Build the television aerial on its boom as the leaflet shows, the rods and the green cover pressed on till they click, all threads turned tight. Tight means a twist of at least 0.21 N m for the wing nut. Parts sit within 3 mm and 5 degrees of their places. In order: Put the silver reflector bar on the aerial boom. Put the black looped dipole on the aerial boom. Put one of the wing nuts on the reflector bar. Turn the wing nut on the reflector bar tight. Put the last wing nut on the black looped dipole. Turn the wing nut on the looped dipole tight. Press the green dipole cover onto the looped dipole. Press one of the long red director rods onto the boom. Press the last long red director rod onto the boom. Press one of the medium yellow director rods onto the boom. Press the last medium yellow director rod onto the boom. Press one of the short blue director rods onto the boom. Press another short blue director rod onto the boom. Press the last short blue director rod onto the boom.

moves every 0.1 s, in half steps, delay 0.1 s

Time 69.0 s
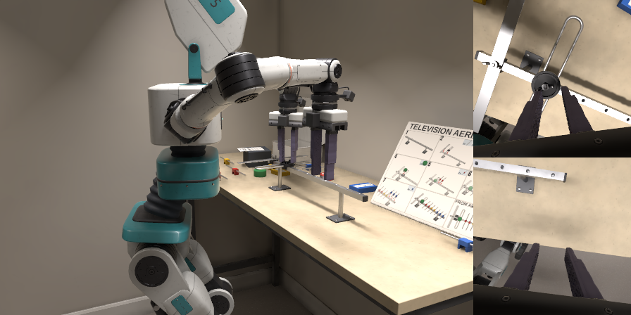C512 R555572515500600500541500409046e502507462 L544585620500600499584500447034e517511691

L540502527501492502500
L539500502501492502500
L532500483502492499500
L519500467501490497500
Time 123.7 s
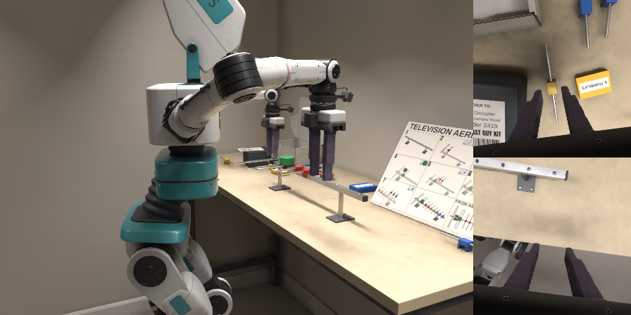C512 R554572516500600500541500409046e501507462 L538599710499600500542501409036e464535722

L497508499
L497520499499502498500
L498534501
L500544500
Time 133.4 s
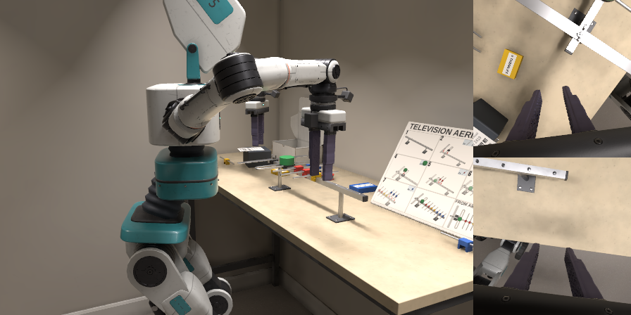C512 R554572516500600500541500409046e501507462 L518579674501600499452499412038e464533722

L448518607503530501500
L448516607503530501500e401526481
L450516606503530501500e414522480
L450518605502530499500e418498474
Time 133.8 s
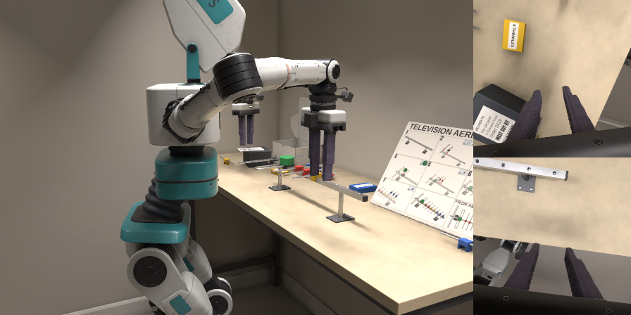C512 R554572516500600500541500409046e501507462 L507583697500600499434499425038e439538720

Re500498500 L448518605503530501500e423472470
L449516609503530501500e439472474
L451516608502530499500
L453528601502528499500
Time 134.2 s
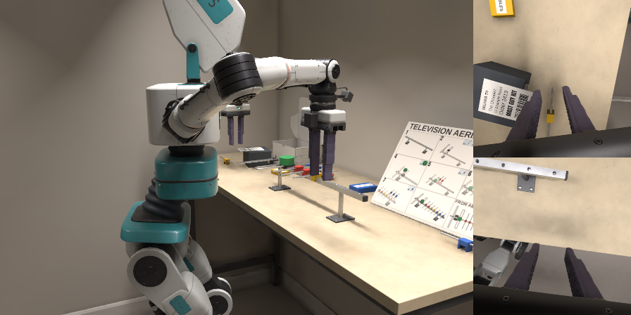C512 R554572515500600500541500409046e501507462 L496587720499600499418499442038e423536715

L455542594502526499500
L469550567503518501500
L485550532503510501500
L495534512
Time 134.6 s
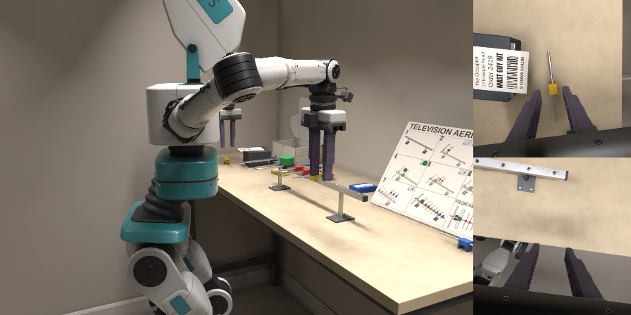C512 R554572516500600500541500409046e501507462 L487595738500600498409499458038e418535712

L499514504
hold
hold
L500512500501500497500e495508497
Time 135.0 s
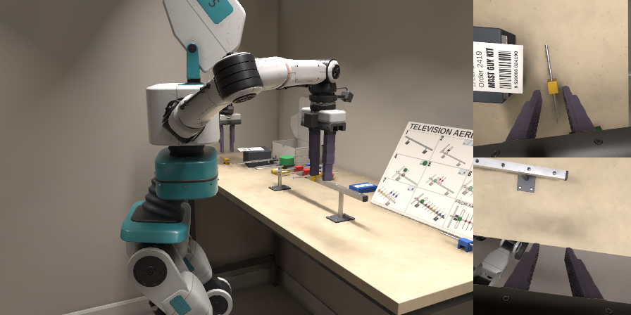C512 R554572516500600500541500409046e501507462 L486599740499600499408499460038e418535711

L499524498e492510496
L499536498
L500544500502500499500
L500540500
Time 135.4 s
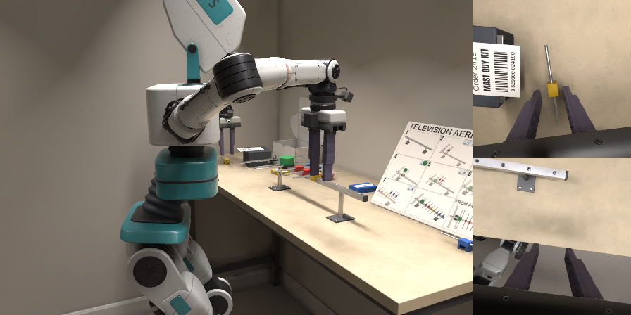C512 R554572516500600500541500409046e501507462 L486604740500600500408500460038e417536711

L500528500
L500514500
hold
hold
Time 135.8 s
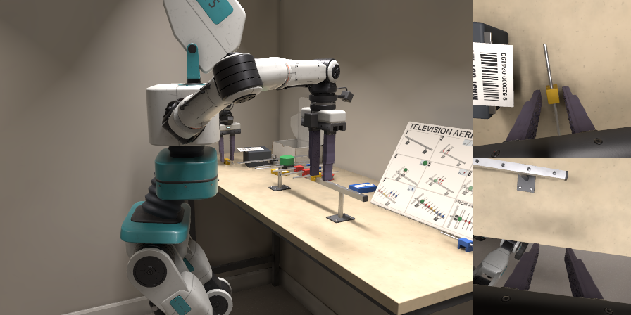C512 R554572516500600500541500409046e501507462 L486610740501600501408501460038e417536711

hold
L498500501500500500462
hold
L500500500
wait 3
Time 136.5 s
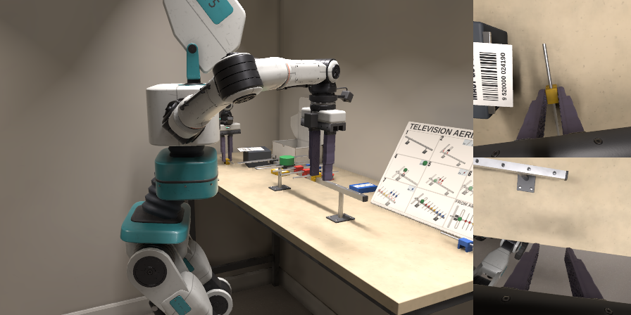C512 R554572516500600500541500409046e501507462 L486610740501600501408501460019e417536711

L500490500
L500470500
L503442495
L507414489e505502503
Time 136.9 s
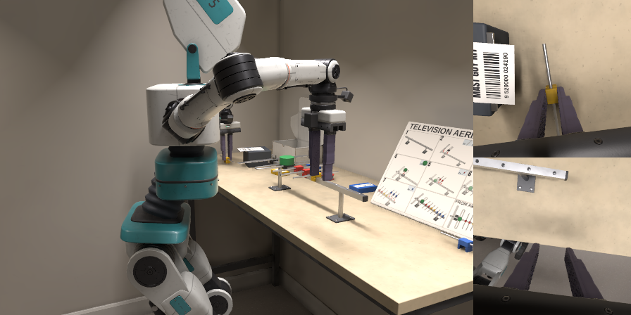C512 R554572516500600500541500409046e501507462 L486608740501600501408501460019e416535711

L517410469
L533426445
L543448425
L549466413
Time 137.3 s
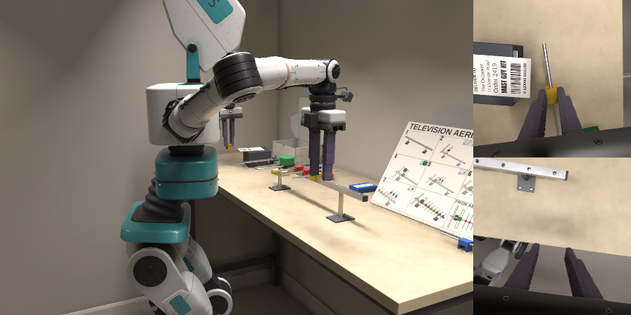C512 R554572516500600500541500409046e501507462 L490590733501600501408501460019e418535712

L552476407
L552478407e557504526
L553478409e567508527
L553480409
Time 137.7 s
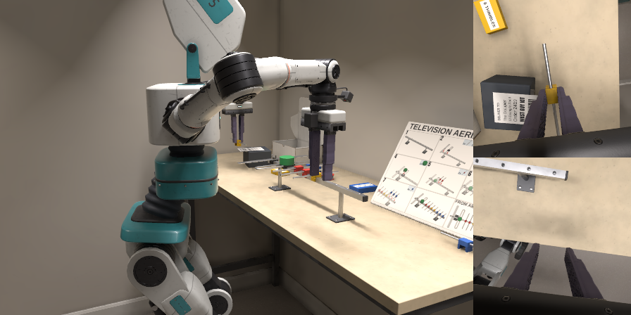C512 R554572516500600500541500409046e501507462 L501583714500600502408501460019e428535717

L546482420
L535486438
L521492462
L508498485
